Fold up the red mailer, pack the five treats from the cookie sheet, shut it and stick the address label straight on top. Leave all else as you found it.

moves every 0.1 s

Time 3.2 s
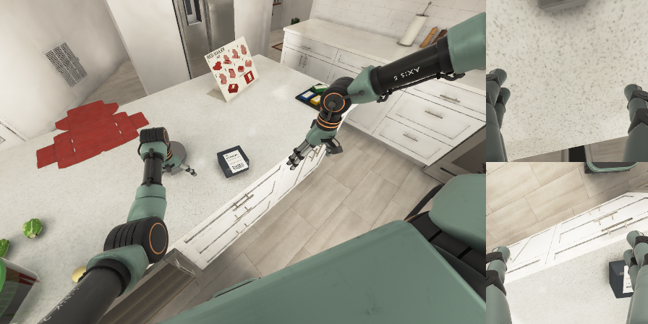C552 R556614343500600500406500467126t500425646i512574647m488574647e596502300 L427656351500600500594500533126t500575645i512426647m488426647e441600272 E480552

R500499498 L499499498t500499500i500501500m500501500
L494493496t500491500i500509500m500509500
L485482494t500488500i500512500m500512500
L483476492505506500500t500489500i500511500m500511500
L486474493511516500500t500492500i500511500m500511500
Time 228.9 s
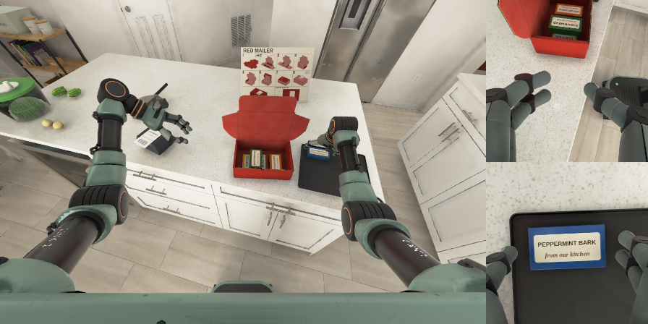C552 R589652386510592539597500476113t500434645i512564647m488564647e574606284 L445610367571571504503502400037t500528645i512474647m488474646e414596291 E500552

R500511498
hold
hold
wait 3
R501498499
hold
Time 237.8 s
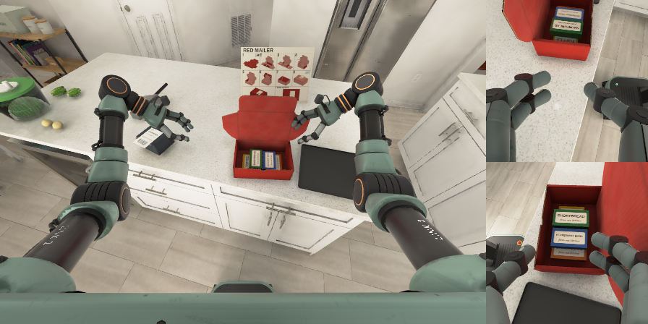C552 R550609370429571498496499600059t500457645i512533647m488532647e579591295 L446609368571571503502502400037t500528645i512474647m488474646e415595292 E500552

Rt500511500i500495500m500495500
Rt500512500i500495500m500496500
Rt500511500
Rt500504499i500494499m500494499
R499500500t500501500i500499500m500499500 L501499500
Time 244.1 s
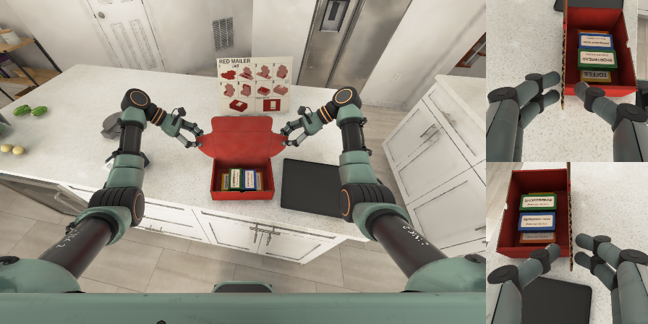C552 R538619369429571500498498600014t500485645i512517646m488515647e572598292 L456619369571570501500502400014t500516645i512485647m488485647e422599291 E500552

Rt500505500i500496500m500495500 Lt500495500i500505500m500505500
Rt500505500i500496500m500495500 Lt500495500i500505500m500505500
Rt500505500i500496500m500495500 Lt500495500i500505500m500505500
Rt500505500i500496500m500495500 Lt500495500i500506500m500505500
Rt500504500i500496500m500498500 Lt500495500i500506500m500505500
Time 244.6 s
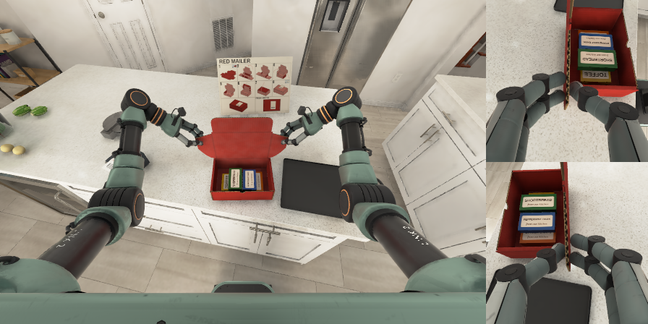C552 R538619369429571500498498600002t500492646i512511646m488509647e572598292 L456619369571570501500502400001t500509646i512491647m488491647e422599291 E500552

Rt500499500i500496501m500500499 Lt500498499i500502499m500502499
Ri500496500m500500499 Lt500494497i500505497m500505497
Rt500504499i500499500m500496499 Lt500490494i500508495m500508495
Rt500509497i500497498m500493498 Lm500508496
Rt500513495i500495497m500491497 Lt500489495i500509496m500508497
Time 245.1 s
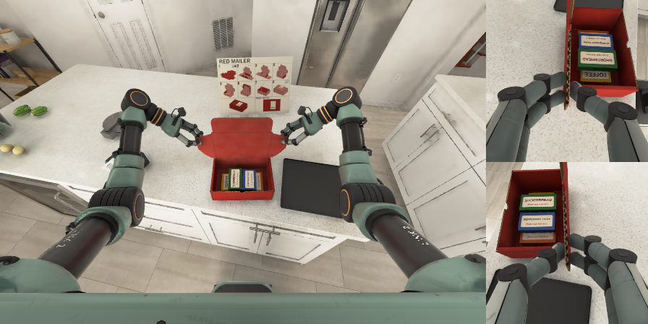C552 R538619369429570500498498600000t500492646i512509647m488509647e572598292 L456619369571570501500502400000t500508645i512492646m488492646e422599291 E500552

Rt500512494i500493496m500490496
Lt500490496
hold
Ri500493497
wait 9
R500500493501511500500 L501499492501490500500
R499501486502522500500 L502500486503479500500
R499502481503526501500m500489495 L503500480503474499500
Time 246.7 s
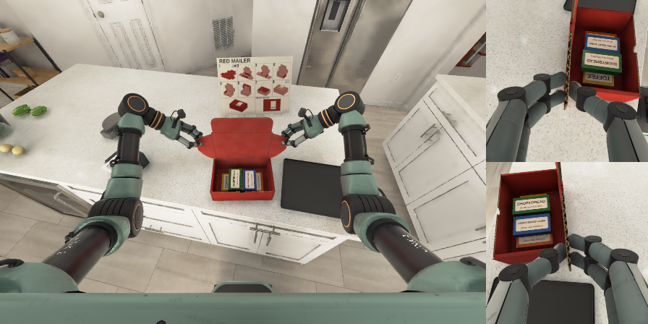C552 R538619367430571512513496599000t500494645i512508646m488509647e574605284 L457619366570571513515504401000t500508645i512493646m488492647e420606283 E500552

R498503480503528503500 L505501479503472497500
R496503483501526505500 L507501483501475495500i500507497m500510496
R494503486497522506500 L508501486498479493500
R492503488495519508500t500510496i500494498m500486495 L510501488496481492500
R492503488495518509500 L511502489495482491500
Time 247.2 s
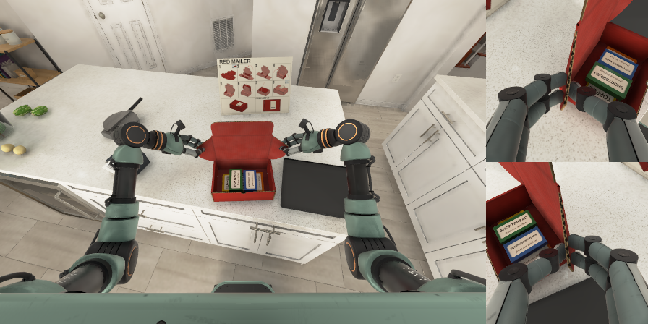C552 R536620360437566542555500584000t500494645i512508646m488510647e575618265 L459620359562566543556500417000t500507645i512493646m488491647e419619264 E500552

R491504487496518510500 L512502488496482490500
R489505488497518511500 L513503489498482489500
R488505489497518512500 L514504490499482488500
R489506490498518512500 L514504491499483487500
R489506492499517512500m500489495 L514504493499483487500
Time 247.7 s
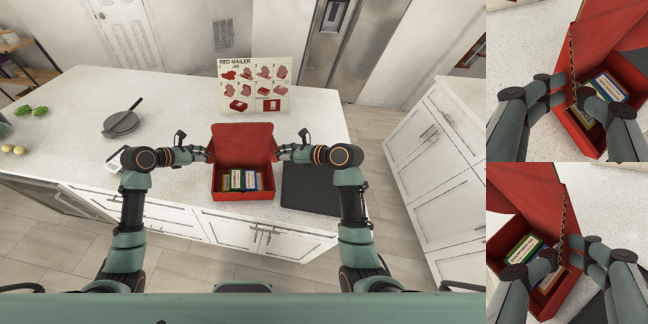C552 R531621355442556559577516561000t500492646i512508646m488508647e569625251 L464621354557556560578484440000t500508646i512492646m488492646e426625249 E500552

R488506493499517513500 L514504494500483487500
R488506494499516513500 L514505495500484488500
R487507494500516513500 L514505495501484487500
R489510493504512510500 L512508494504489489500
R493514490509505507500 L508512491509495493500
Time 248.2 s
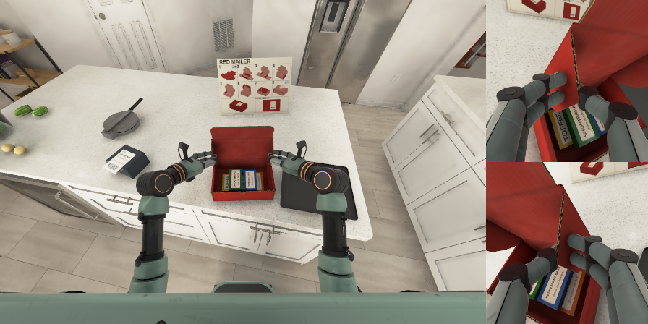C552 R526623352451543576587532538002t500491647i512509646m488511646e552628235 L469623351548543577587468464003t500510646i512492646m488490647e444628233 E500552

R495516489511500504500 L506514490512499496500t500487493m500511496
R496517489511499504500 L506515490512501497500
R497518490512499503500 L505517491512502497500
R497519491512497502500 L504518492512503498500
R497520492511496502500 L503518492512503499500
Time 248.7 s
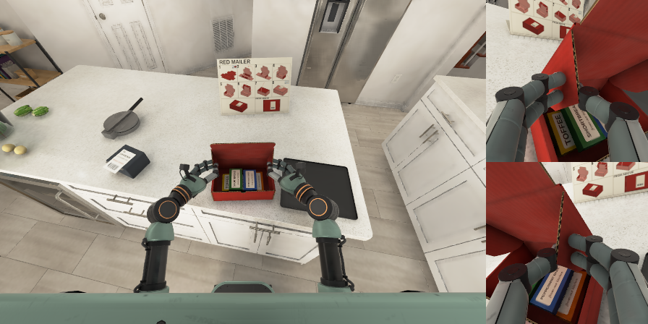C552 R525629347452522585587525543003t500491647i512510646m488512647e551627219 L470629346547522586587475458003t500510646i512491646m488489647e445626217 E500552

R498520493511497501500t500514493i500493497m500486495 L503519493512503499500
R499520494511496499500 L502519495511505501500
R501520495510494497500 L500519496510506503500
R502519497510493496500 L499519497510507505500i500509498m500514495
R502519497510493495500 L499518498510507506500
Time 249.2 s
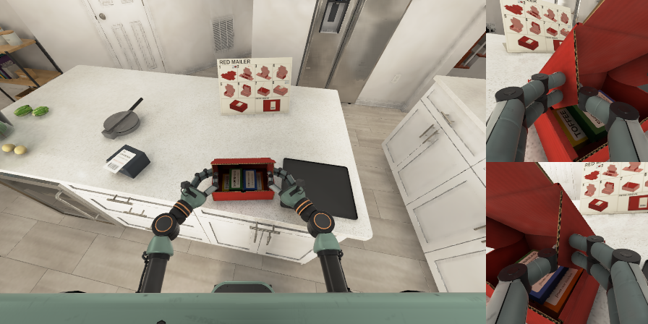C552 R526637342448505585585510552002t500492646i512510646m488512647e557626214 L469637341551505586586489450003t500509645i512490647m488488647e440625213 E500552

R501514499507495496500 L499513500507505504500
R500507501503497499500 L500507502503503501500
L501503502
hold
Lt500486494i500509497
R499503502499498500500 Lt500478489i500515494m500520491
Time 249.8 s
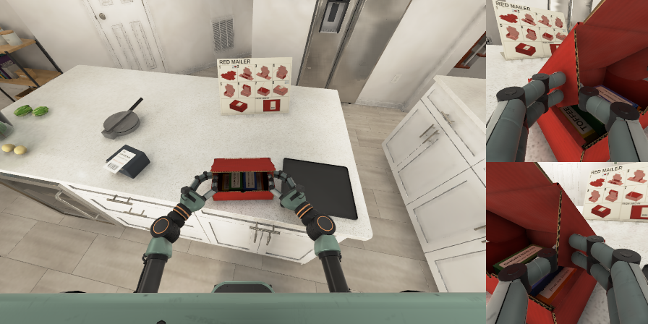C552 R527640342445501584584504555002t500492646i512510646m488512647e559626215 L469640341553500584584496447003t500510646i512491647m488489647e437625213 E500552

Lt500471482i500522489m500527486
Lt500470482i500523489
Lt500471482
hold
hold
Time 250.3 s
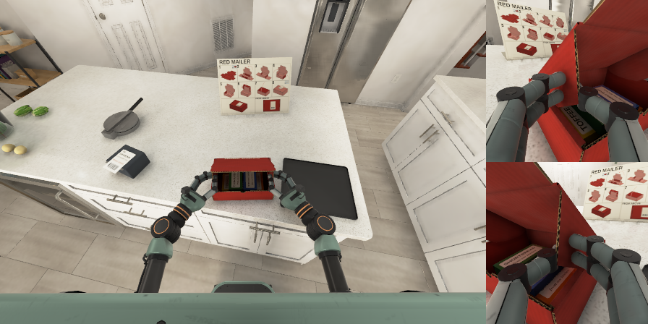C552 R527640342445501584584503555002t500492646i512510646m488512647e559626215 L469640341553501585585496447002t500509645i512491647m488489647e438625213 E500552

R500500501500500500500i500493498m500485494
hold
Rm500484493
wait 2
R500501501t500507497i500497499m500491497
R499502501499497500500t500501500i500499500m500499500
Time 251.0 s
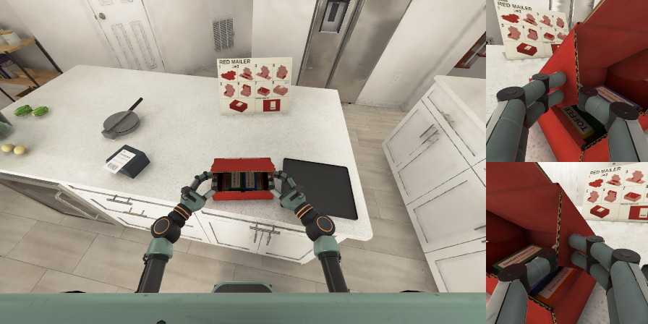C552 R527640341446500584584503554002t500491646i512510646m488512647e558626214 L469640341552501585585496448002t500509645i512491647m488489647e438625213 E500552

Rt500499500i500502500m500502500
Rt500498500i500503500m500503500
R499502502t500497499i500504500m500504500
R500501501499499500500t500491499i500508500m500507500
R500500500t500482498i500517500m500515499
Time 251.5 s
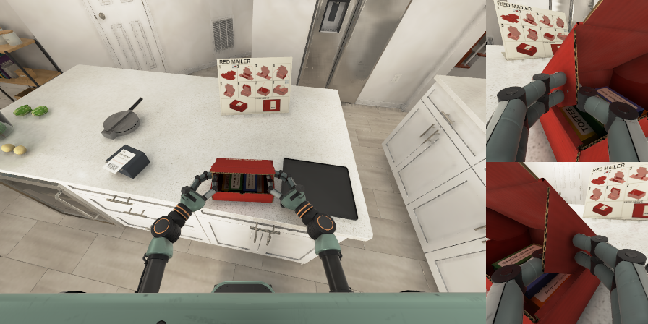C552 R527640341444502583583504556016t500484646i512516646m488518647e560626215 L469640341553501585585496447000t500508645i512492647m488490647e438625213 E500552

Rt500473498i500523501m500520499
Rt500474499i500525501m500523500
Rt500485500i500515500m500514500
Ri500507500
hold
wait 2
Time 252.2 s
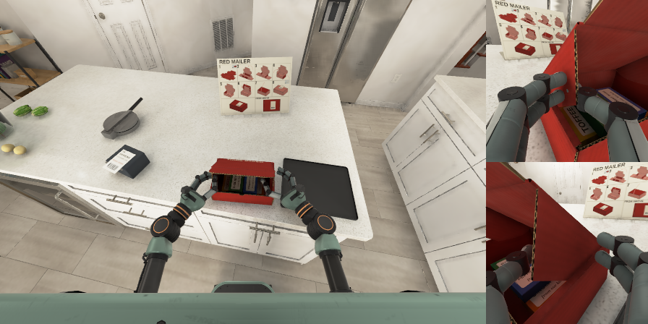C552 R527641341444502583583504556066t500458645i512541647m488540647e560626215 L469640341554501584584496446000t500508645i512492647m488491647e437625213 E500552

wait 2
R500499496
R501499487
R503499480
R503499478
R512499480 Lt500473483m500526485
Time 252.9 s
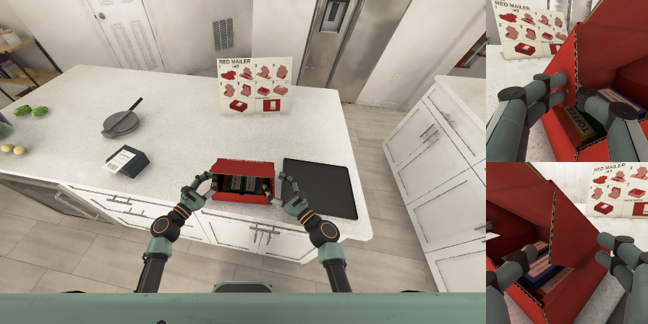C552 R527641334444502583583504556066t500458645i512541647m488540647e561624208 L469640341554501584584496446000t500508645i512492647m488491647e437625213 E500552

R532499484
R542492491500498497500
R537479499500493489500
R529468505499490482500
R516459508499487479500
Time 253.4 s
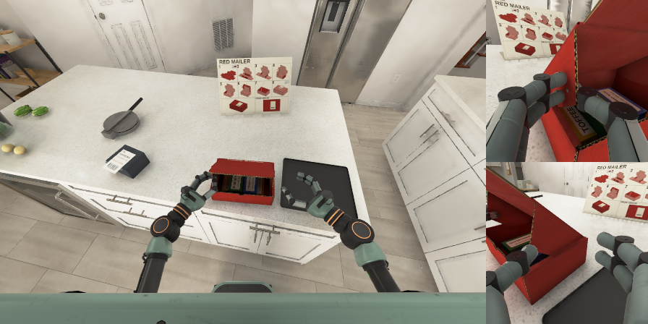C552 R545633331437512577577493563066t500458645i512541647m488540647e593615208 L469640341554501584584496446000t500508645i512492647m488491647e437626213 E500552

R502451511499485479500
R491450512499484479500
R482458513500485481500
R475464513500485483500
R471471513500485484500
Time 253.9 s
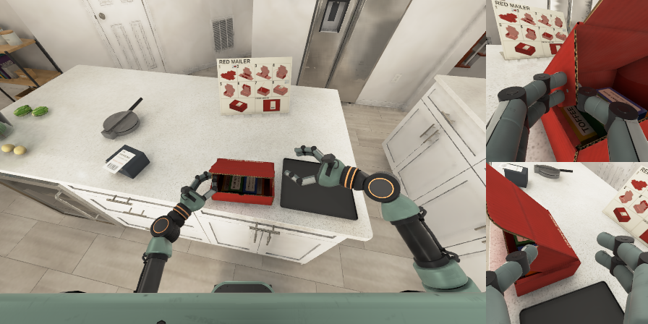C552 R539610337427538557548469582066t500458645i512541647m488540647e606611232 L469640341554501584584496446000t500508645i512492647m488491647e437625213 E500552

R467479513500485485500
R464485512500484486500
R460490512500482486500
R457496513500480486500
R456500512500480486500
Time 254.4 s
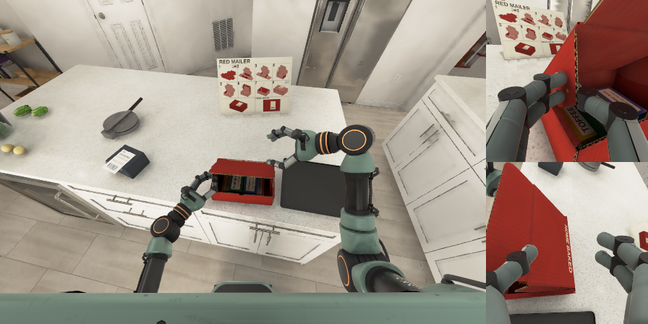C552 R519604344425557534511460591066t500458645i512541647m488540647e566621263 L469640340554501584584496446000t500508645i512492647m488491647e437625213 E500552

R470500506500487491500
R489499500500495496500
hold
hold
hold
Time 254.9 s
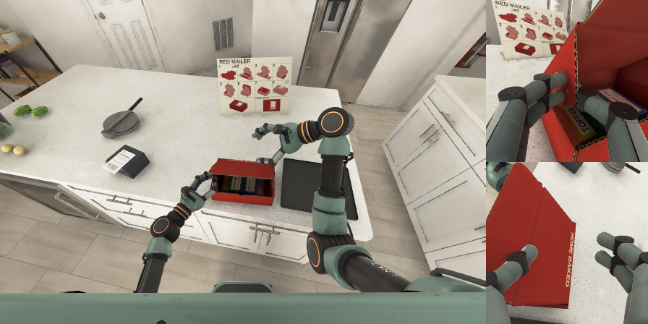C552 R511604346427564525496460592066t500458645i512541647m488540647e552618270 L469640340554501584584496446000t500508645i512492647m488491647e437625213 E500552

L501501499
R500500500
hold
hold
hold
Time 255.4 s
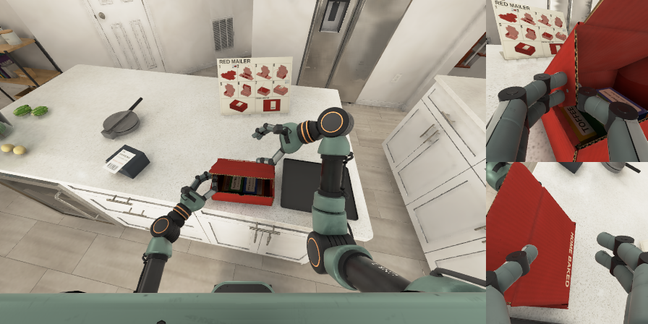C552 R511604346427564525496460592066t500458645i512541647m488540647e553618270 L469640340554501584584496446000t500508645i512492647m488491647e437625213 E500552

R499503490499503501500
R498507481499505502500
R498508477499506502500
R498507477499506501500
R498507479499506501500
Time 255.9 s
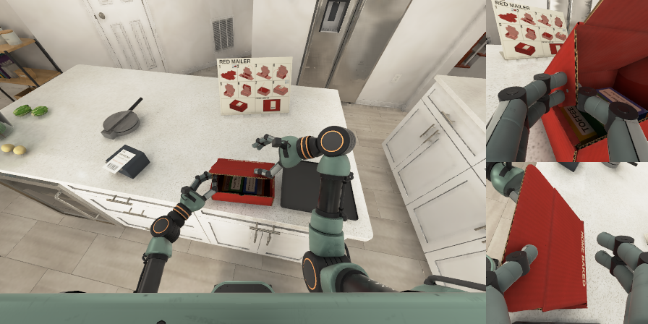C552 R510608337428563531506462592066t500458645i512541647m488540647e549622260 L469640340554501584584496446000t500508645i512492647m488491647e437625213 E500552

R498508480498506502500
R497512486496503503500
R496516493494500503500
R496518497493499502500
R496519499493499502500t500496501
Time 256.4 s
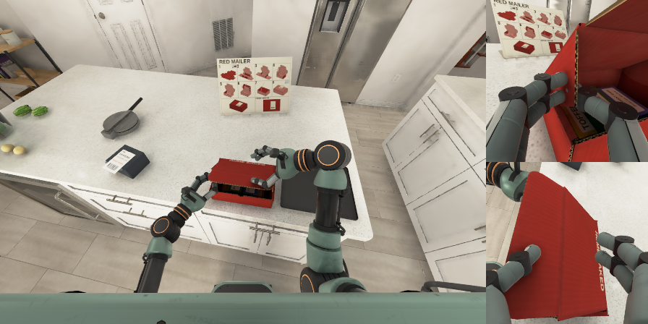C552 R508615332426562528511471595062t500461645i512541647m488540647e546625251 L469641340554501584584496446000t500508645i512493646m488492646e437625213 E500552

R495523501493499504500
R495526504493499505500t500495501
R495525506497499504500t500495501
R496522509501500502500t500495501
R497517510505500500500
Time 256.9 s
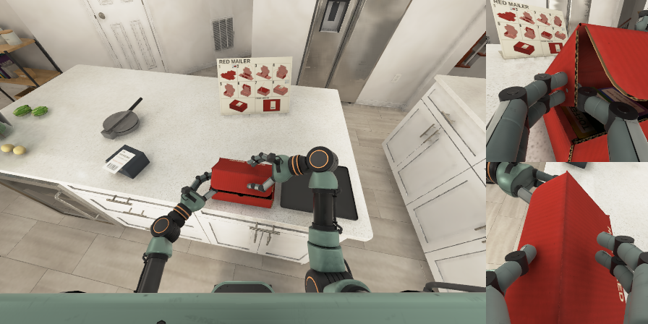C552 R506626335422558522511478597068t500455646i512541647m488540647e549625250 L469640340554501584584496446000t500508645i512493646m488492646e437626213 E500552

R499512510506500499500
R500508507505500499500t500501500
Rt500503500
Rt500505500
Rt500506500
R501503502t500507500 L500499500500500500500
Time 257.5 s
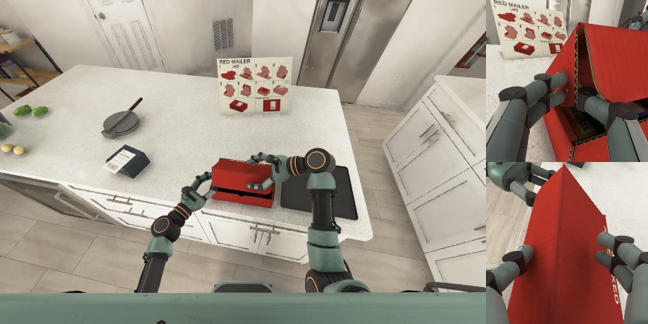C552 R506628337422558524511474596071t500453645i512541647m488540647e549625250 L469640341554501584584496446000t500508645i512493646m488492646e437626214 E500552

Rt500508500
Rt500509500
Rt500509500 L500499498
Rt500509500 Lt500477487i500517492m500522489
Rt500509500 Lt500490495i500507497m500509496
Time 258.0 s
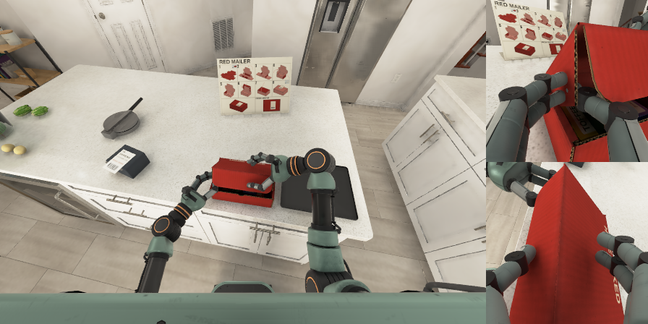C552 R506628337422558524511474596067t500456645i512541647m488540647e549625250 L469641341554500584584497446000t500508645i512493646m488492646e437626214 E500552

L500498497499501500500t500501500i500499500m500499500
Rt500508500 Lt500502500i500498500m500498500
L500499498499501499500t500503500i500497500m500497500
L500499498t500503499i500497499m500497499
Lt500507500i500493500m500494500
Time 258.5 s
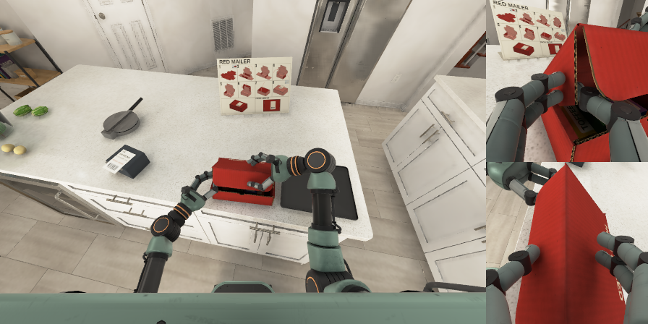C552 R506628337422558524511474596062t500462645i512541647m488540647e549626250 L469640341555500584584496445005t500511645i512490647m488488646e437626214 E500552

Rt500503500 Lt500508500i500494500
R500502501501501500500t500501500 Lt500509500m500497500
Lt500507501m500499500
Rt500500501 Lt500505501
Rt500499501
hold
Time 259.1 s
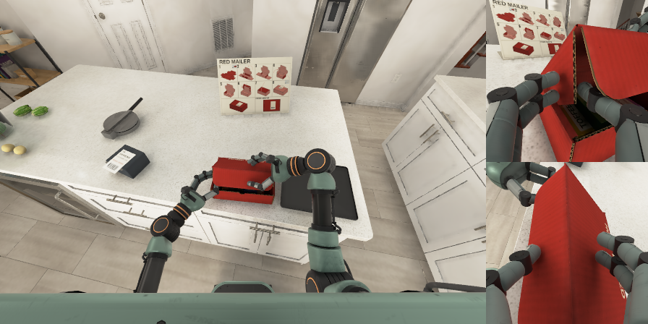C552 R506628337422558525511474596063t500460646i512541647m488540647e550626250 L469640341555501584583496445020t500521645i512484647m488484646e437626214 E500552

Rt500499500
Rt500499500 Lt500501500
Rt500499500 L499499493t500500501
Rt500499500 L497499484t500499500
L495499479
L493498479t500498500
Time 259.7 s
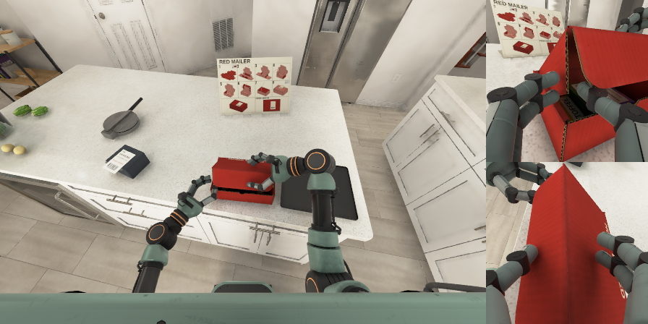C552 R506628337422558525511474596066t500458646i512541647m488540647e549626250 L468640335555501584583496445019t500520646i512484647m488484646e435624208 E500552

L479499486t500498500
L461500492
L466500496
L485500499
hold
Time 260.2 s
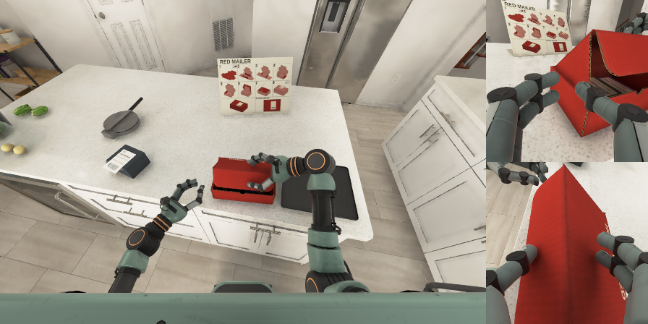C552 R506629337422558525511474596066t500457646i512541647m488540647e550626250 L456640331555501583583495445017t500518646i512484647m488484646e420621205 E500552

Rt500502500
hold
hold
hold
L500500500
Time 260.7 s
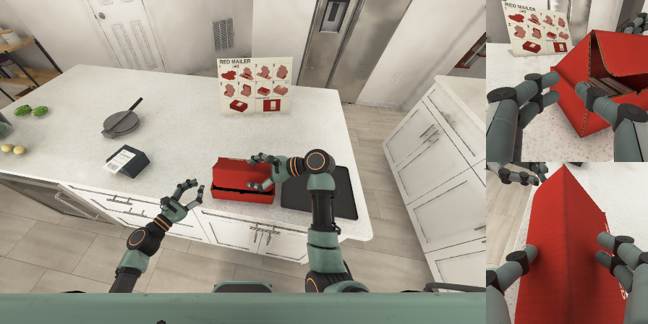C552 R506629338422558525512473596066t500457646i512541647m488540647e549626250 L456640331555501584584496445017t500518646i512484647m488484646e419621205 E500552

Rt500503500 L501500500
hold
hold
L484499513492505499500
Rt500504499 L469498528483509497500
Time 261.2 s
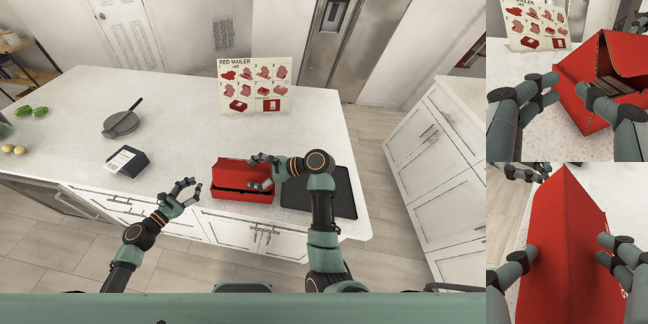C552 R506628338422557525512473596066t500458646i512541647m488540647e549626250 L451640335559507580581490442017t500518646i512484647m488484646e414620209 E500552

L471497541480510497500
L484499549480508497500
L500500552479507498500
L513500554477508498500
L524502551476507499500
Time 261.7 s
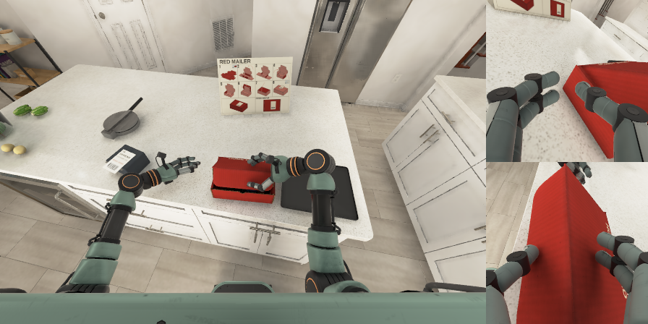C552 R506629338422558525512473596064t500460645i512541647m488540647e549626249 L449641362572532562569462439017t500518646i512484647m488484646e408621242 E500552

L532504547476506500500
Rt500501501 L540506541476506501500
L547507533476506502500
L553508525476505503500
Rt500500501 L555510517476504504500
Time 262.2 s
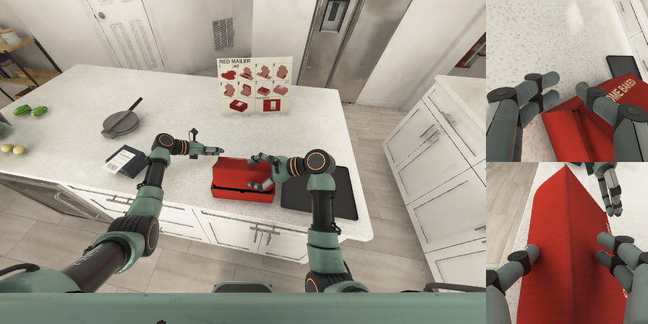C552 R506629337422558525512473596064t500459646i512541647m488540647e549626249 L473647380576555533564438455017t500518646i512484647m488484646e430613278 E500552

L551510509478503504500
L544508503482502504500
L536507500485502504500
Rt500501500 L532507498487501503500
L528507495493500502500
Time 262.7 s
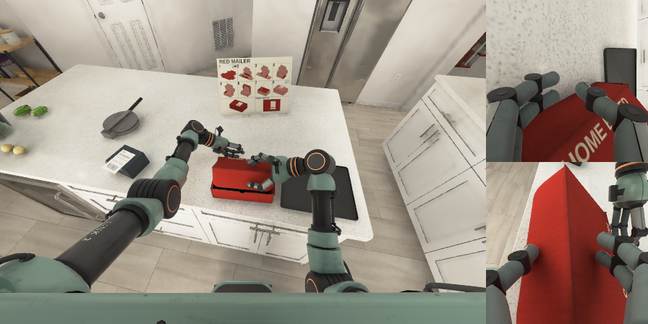C552 R506629337422558525512473596065t500459646i512541647m488540647e549626249 L495652381574567512567431473017t500518646i512484647m488484646e445596296 E500552

R501500502502499500500t500500499 L523509491
R502500507504499500500 L519508487
R503501511506499499500 L514506486
R503501513507500499500 L508503491
R502500511507500499500t500503500
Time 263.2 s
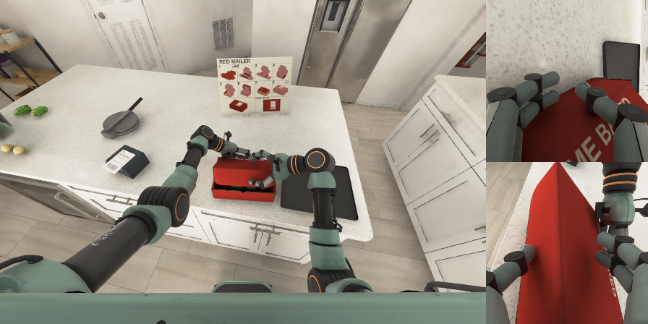C552 R507629342422556529510466593068t500455645i512541647m488540647e551625250 L502655377573567511567432472017t500518646i512484647m488484646e450599292 E500552

R500500507t500505500
R500499503
Rt500506500
Rt500506500 Lm500499501
R500499502t500507500
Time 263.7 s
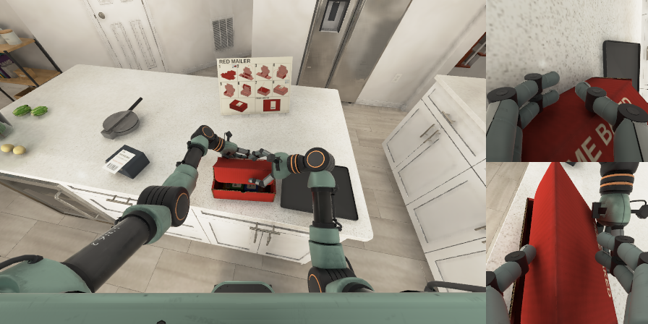C552 R507629343423556530510464593067t500457645i512541647m488540647e551625251 L502655376573568511567432472018t500518646i512484647m488483647e450599292 E500552

R501498506501498500500
R502498509501497500500
R502499507501498500500t500506500
Lm500501499
R501499500
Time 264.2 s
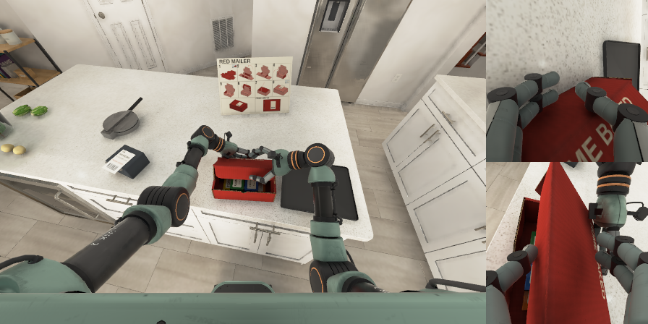C552 R508629345422556528507464593065t500459646i512541647m488540647e553624254 L502655376573568511567432472018t500518646i512484647m488483647e450599292 E500552

hold
Rt500504500
R501502499
R501508495501500500500t500503500
R500514491502499500500
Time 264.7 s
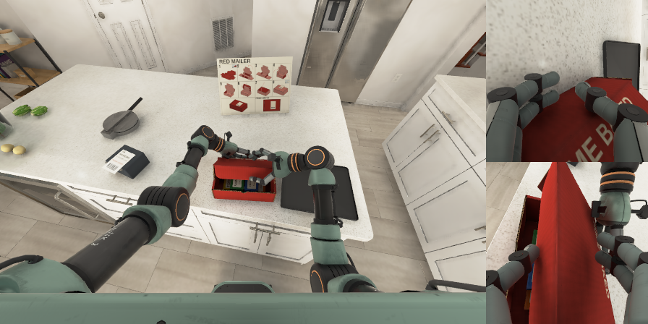C552 R508631344422556528507463593063t500460646i512541647m488540647e553625253 L502655376573568511567432472017t500518646i512484647m488484646e450599292 E500552

R500516490
R500517489t500501500
R500517491
R500517492498500500500
R500513494496500500500t500501500m500494500
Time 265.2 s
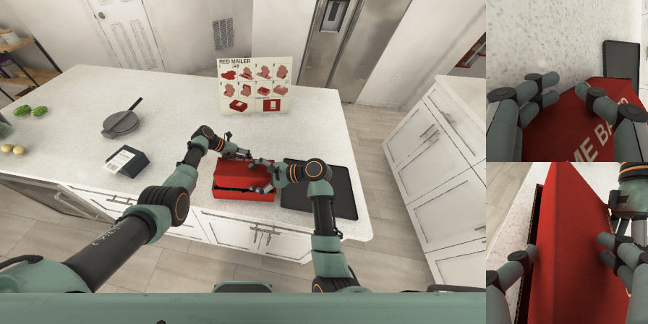C552 R508639339421555528506463593067t500459646i512541647m488545647e553626246 L503655376573567511567432472017t500518646i512484647m488484646e450599293 E500552

R500508496494500500500m500493500 L500500498
R500504498491500500500t500502499m500497500
R500502498489500499500t500506499i500497499
R500502498488500499500t500510499i500494499m500494500
R500503496487500500500t500510499i500493499m500492500
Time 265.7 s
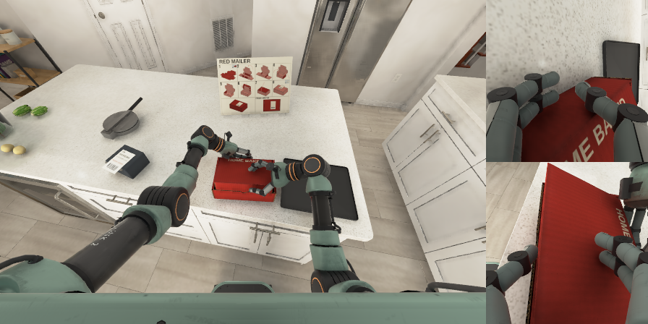C552 R508640338422559519506478597064t500460645i512538646m488546646e553626249 L502655376573567511567432472017t500518646i512484647m488484646e450599292 E500552

R500505489484500500500t500505500i500498500m500495500
R499507484483500500500t500506499i500497500m500491500
R499506484486500501500t500499500i500501500 Lm500500501
R499505485489500501500t500493500i500505500m500495500
R499505486491500500500m500497500
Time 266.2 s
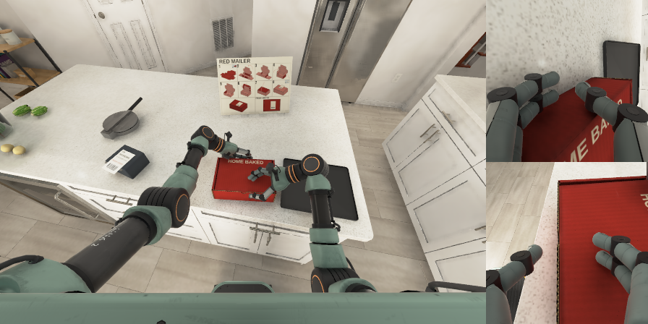C552 R507643331421561505507501600061t500462645i512537646m488541646e553625250 L502656376573567511567432472018t500518646i512484647m488483647e450600292 E500552

R499504488492500500500m500498500
hold
Ri500501501m500492501 Lm500500499
Rm500490501
Rm500489501
R500501496t500506500i500494500m500491500 L498497499t500495500i500505500m500505500
R500488496t500512500i500488499m500487500 L494490502
